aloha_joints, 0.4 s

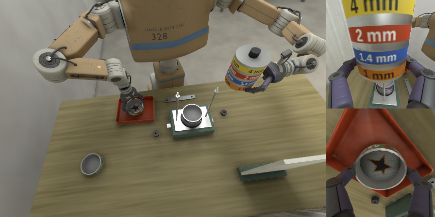R joints 93 47 -121 140 -65 -27 59, 249 -274 52, 9 5 -99, -46 89 0, 91, tips 0 -55 146, 0 53 147. L joints 65 50 -54 82 -46 58 141, 443 155 350, -5 -100 0, -100 5 0, 91, tips 0 56 146, 0 -52 147. Torso joints 466. Base. Camera 720 -190 774, -49 8 -87, 27 96 -6
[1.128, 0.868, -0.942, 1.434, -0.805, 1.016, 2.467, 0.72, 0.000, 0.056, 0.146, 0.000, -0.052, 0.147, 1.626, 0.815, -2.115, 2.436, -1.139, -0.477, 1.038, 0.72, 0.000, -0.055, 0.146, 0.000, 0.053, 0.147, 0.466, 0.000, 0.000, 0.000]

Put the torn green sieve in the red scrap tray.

[1.128, 0.868, -0.941, 1.435, -0.804, 1.016, 2.469, 0.61, 0.000, 0.018, 0.142, 0.000, 0.003, 0.132, 1.537, 0.814, -2.124, 2.364, -1.085, -0.541, 0.952, 0.60, 0.000, -0.025, 0.144, 0.000, 0.009, 0.139, 0.466, 0.000, 0.000, 0.000]
